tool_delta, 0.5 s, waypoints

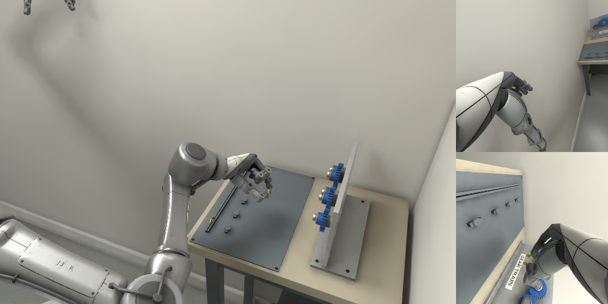R 103 645 730, 78 55 -31, 37 0 93, 10, tips 17 33 122, 18 69 124, 7 48 69, -11 46 62. L -526 307 1158, 0 100 0, -87 0 -50, 104, tips 9 10 133, 25 -112 135, 6 -113 135, -11 -113 131. Base. Camera 758, 0 58 81, 100 0 0

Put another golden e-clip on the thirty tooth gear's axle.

R428502546500497501490t499505498i500495498m500500500r500500500 L500500500500500500500t500500500 B500500500
